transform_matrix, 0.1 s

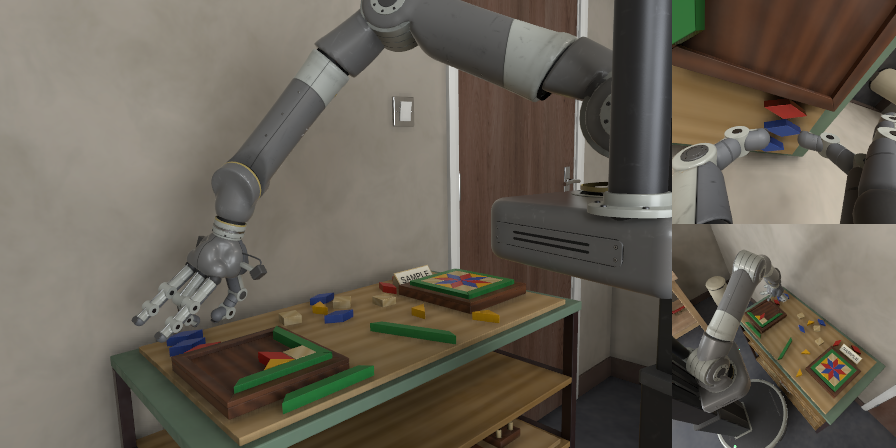R 537 517 875, 15 29 -95, -56 81 16, 33, tips 0 -30 158, 30 122 159, 0 27 160, -30 125 157. Base. Camera -400 635 1182, 91 -39 -14, -40 -92 -5
matrix: -0.816 -0.559 0.147 0.537 -0.505 0.813 0.289 0.517 -0.281 0.161 -0.946 0.875; gripper: 0.033; thumb: 0.000 -0.030 0.158; index: 0.030 0.122 0.159; middle: 0.000 0.027 0.160; ring: -0.030 0.125 0.157
base: 0.000 0.000 0.000

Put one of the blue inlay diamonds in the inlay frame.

matrix: -0.645 -0.762 0.061 0.564 -0.691 0.616 0.377 0.529 -0.325 0.201 -0.924 0.877; gripper: 0.034; thumb: 0.000 -0.029 0.158; index: 0.030 0.125 0.156; ring: -0.030 0.125 0.156
